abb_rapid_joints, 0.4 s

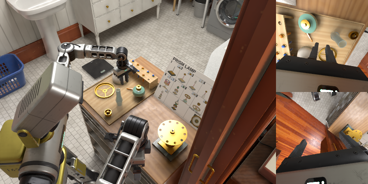R joints 133 30 -102 95 -52 97 -117, 388 -110 399, 0 0 -100, 0 100 0, 110. L joints 68 94 -72 99 -88 85 -48, 344 510 155, 2 -2 -100, -80 -60 0, 24. Torso joints 445. Base. Camera 378 -453 1151, 3 66 -75, 100 -5 0
T_ROB_R: MoveAbsJ [133.2,30.5,-102.2,95.4,-52.4,97.4,-116.6], vmax, fine, tool0;
T_ROB_R: g_MoveTo 110.0;
T_ROB_L: MoveAbsJ [68.3,93.6,-72.2,98.8,-88.2,84.8,-48.1], vmax, fine, tool0;
T_ROB_L: g_MoveTo 24.2;
Set_torso [444.9];
Set_base [0.0,0.0,0.0];

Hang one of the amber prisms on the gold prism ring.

T_ROB_L: MoveAbsJ [63.5,87.1,-75.1,84.0,-89.0,76.3,-32.4], vmax, fine, tool0;
Set_base [0.1,0.0,0.0];
